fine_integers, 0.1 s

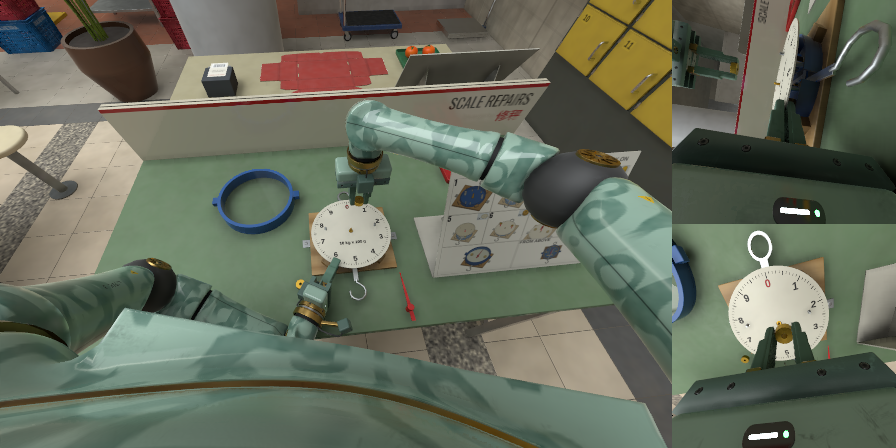R 483 16 157, 1 0 -100, 27 -96 0, 22. L 348 52 55, 96 -25 -10, -10 1 -100, 2. Base. Head 9 58. Camera 111 11 633, 52 9 -85, 16 -99 0
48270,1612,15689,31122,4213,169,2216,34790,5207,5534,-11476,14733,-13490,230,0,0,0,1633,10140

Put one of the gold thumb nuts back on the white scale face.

48291,1620,15705,31121,4213,169,0,34732,5204,5327,-11625,15016,-13403,1730,5,22,-2,1644,10128
